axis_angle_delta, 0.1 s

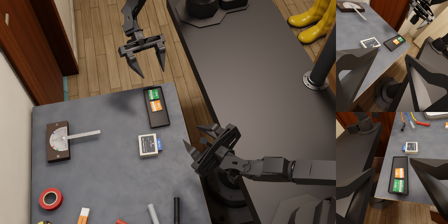R 356 -89 120, -12 88 -47, 98 18 8, 66. L 307 178 142, 39 -81 -43, -85 -50 17, 51. Camera 474 613 979, -12 -53 -84, -96 27 -3

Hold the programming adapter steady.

right position: 0.9 2.2 -0.7; rotation: -0.94 0.35 0.00 5.0
left position: 0.9 -1.2 -1.8; rotation: 0.44 0.47 0.76 8.0
